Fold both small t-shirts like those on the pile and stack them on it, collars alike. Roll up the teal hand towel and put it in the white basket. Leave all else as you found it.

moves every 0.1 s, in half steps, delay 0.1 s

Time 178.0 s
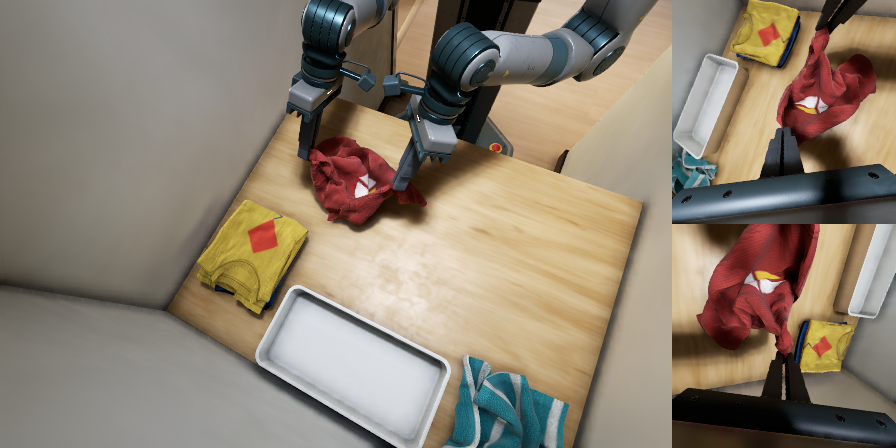C569 R462663348468589467461456419006e506642442 L510662326468590471491527596002e598639382

R507470468489498501500 L509468459485512496500
R509460456486498502500 L512456443479514494500
R509450446483496502500 L513448431475518493500
R511442437480496502500 L516440421470518489500
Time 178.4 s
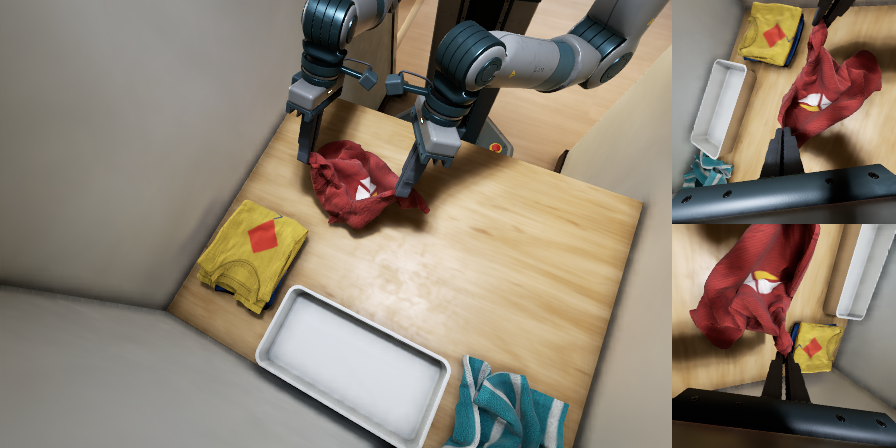C569 R463659343468587462462451422006e506642440 L511658320468589466497535594002e599638377

R510436432480496502500 L518434415467520490500
R511430427478496503500 L520426409466520488500
R511428427478496503500e502496443 L520424406466520488500
R510426429476496502500e503496444 L522422408466518488500
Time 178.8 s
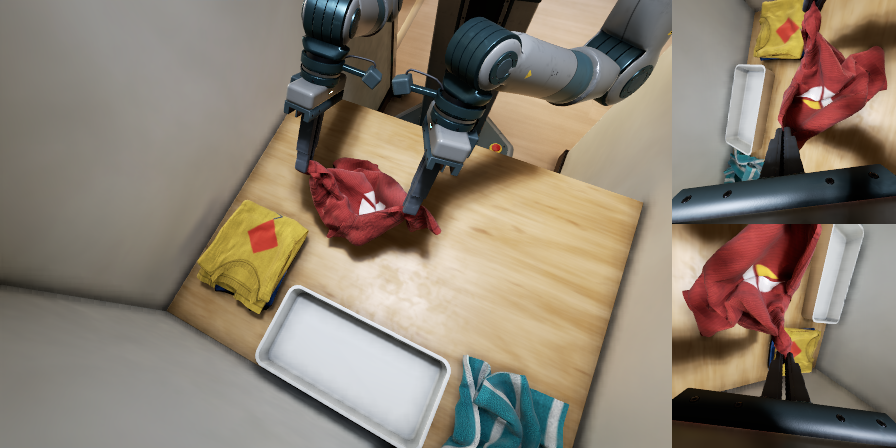C569 R464650333468582452464443426006e505642433 L513648307469584455509550586002e602635365

R509426431476496502500 L521422412467516490500
R508426435478496503500 L521422418471512492500
R506428441479496504500 L520424426474510495500
R503428447480496502500 L519426434475506496500
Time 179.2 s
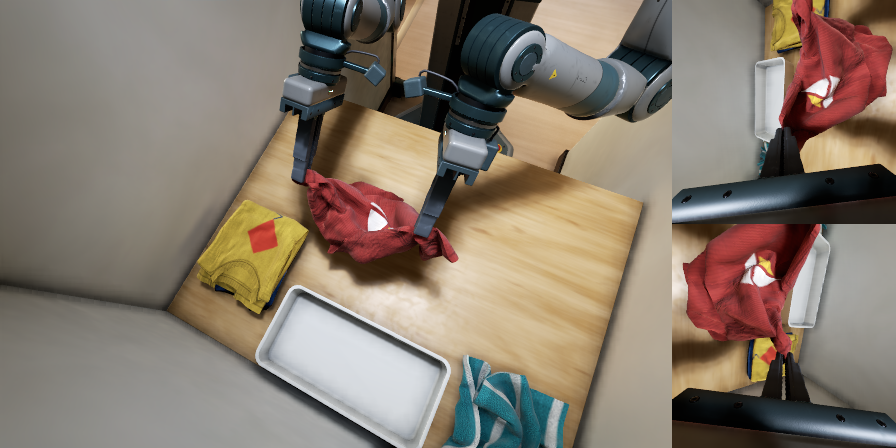C569 R465640323468576443466435432006e506642425 L516638295469578446518561577002e605630353

R501428450482496504500 L520426439478504498500
R500424452482496504500e491490447 L521422440478502498500
R499420453482496504500e490488444 L523420442480500500500
R499416453482496504500e488486440 L524414443479500501500
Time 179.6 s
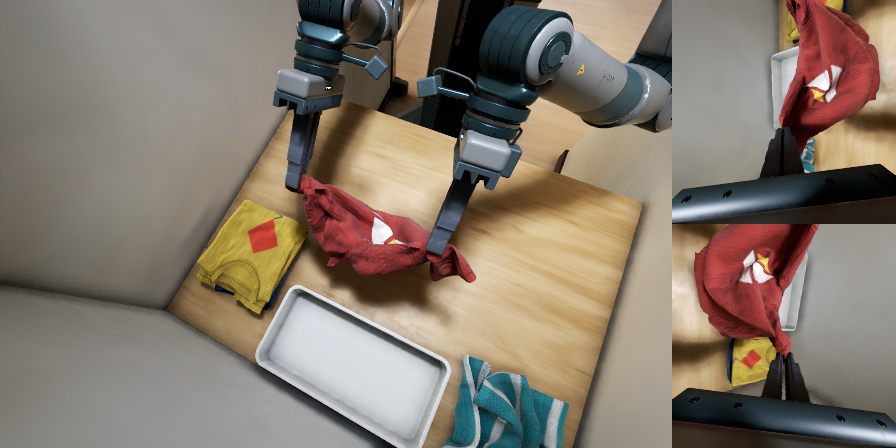C569 R465628314468569435468427439006e504640418 L519625283469571437522570568002e607626345

R497412452482496504500e484482436 L524410443479500501500
R497408452482496506500e482480435 L526408444479502501500
R497406452482496506495e482478432 L526406444479502501500
R497406455482496506500e481476434 L525406446479502501500
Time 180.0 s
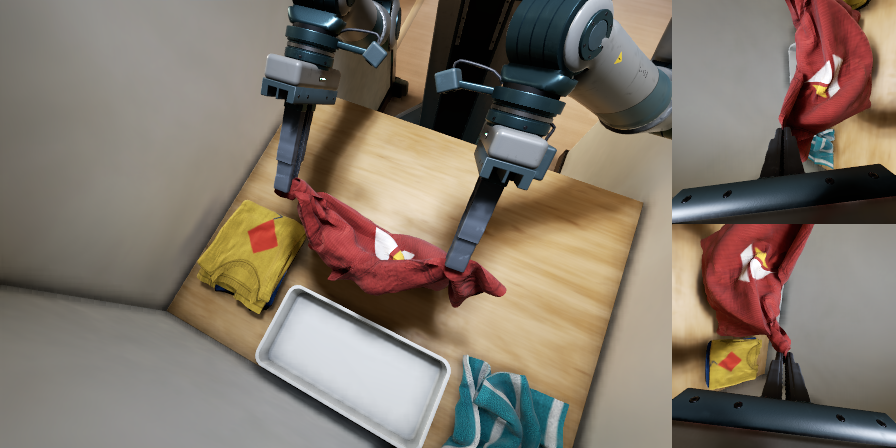C569 R465615306468562428471422445006e502638409 L523612274469564430522577560002e609621338

R498408458483496505500e481474434 L523408447479502501500
R496410459483496505500e481474437 L523412452479502501500
R497416462485496506500e483474441 L520416455480502502500
R497422465486498505500 L521422460483502502500
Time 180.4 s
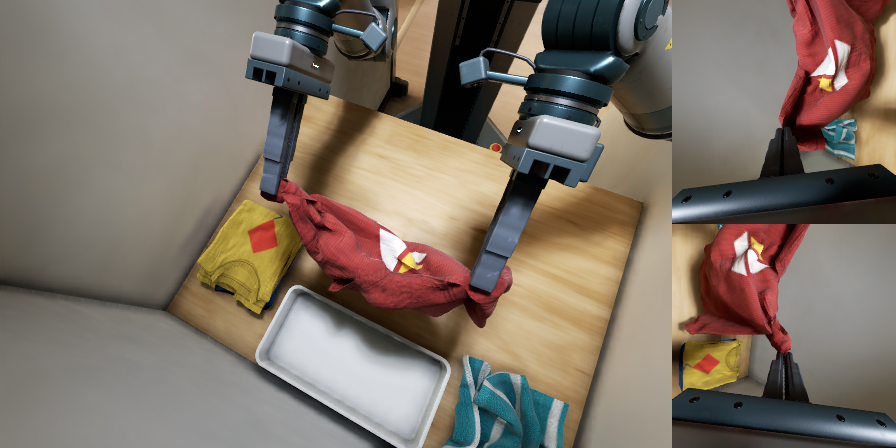C569 R464601299468555423475416451004e499635399 L526599266467556424522583551002e612616331

R498428470488498506500 L520428462484502500500
R498436473489498504500 L516438470486502502500
R499446479491498505500 L513446474489502501500
R498460486 L511460483492500501500
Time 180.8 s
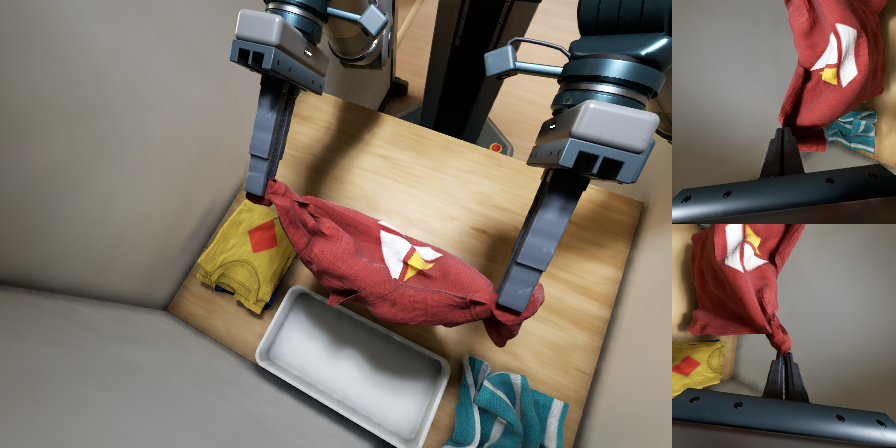C569 R464591294468549419477413456004e497631391 L529588260466549420522587545002e614611325

R497470490495500503500 L509470489494500501500
L505482494
R500490500497500500500 L503490500497500500500
hold
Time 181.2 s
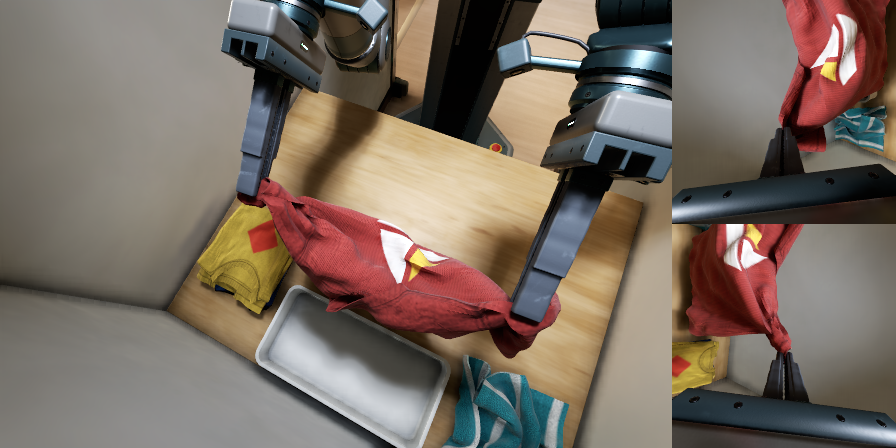C569 R463587292467547418479412458004e496629388 L530584258466547419521588542002e615609323

hold
L500498503
hold
hold
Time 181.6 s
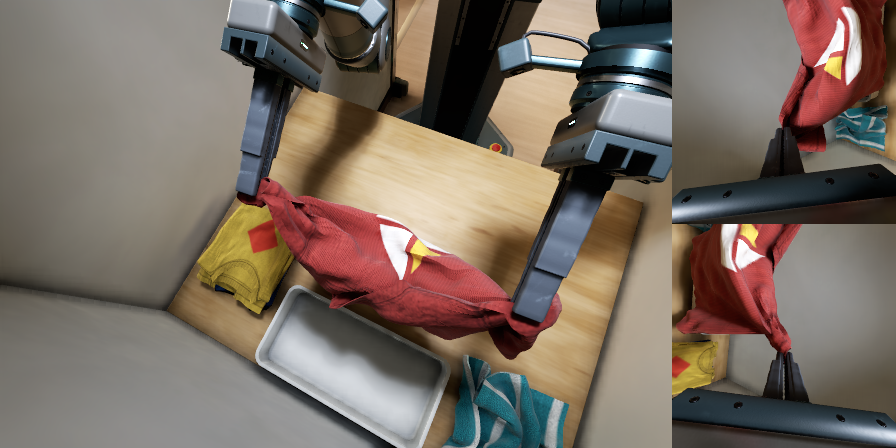C569 R463586292467547418479412458004e496629388 L530584258466547418521588542002e615609323

hold
hold
L499498504
hold
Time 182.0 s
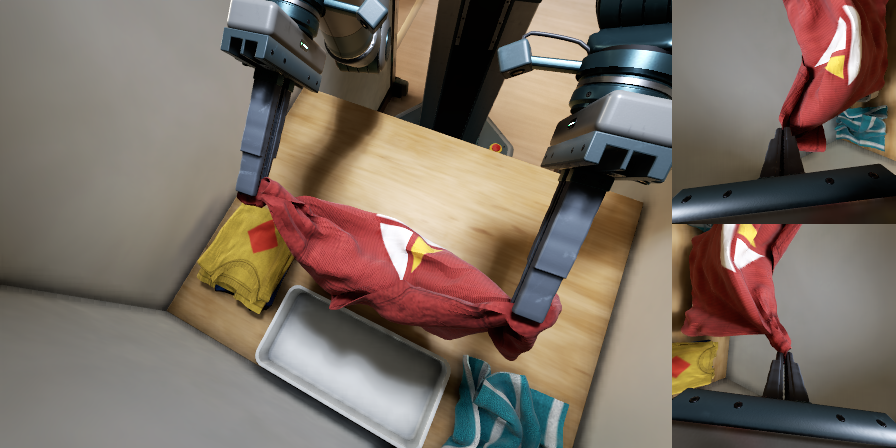C569 R463587292467547418479412458004e496629388 L530584258466547418521588542002e615609323

hold
hold
hold
hold
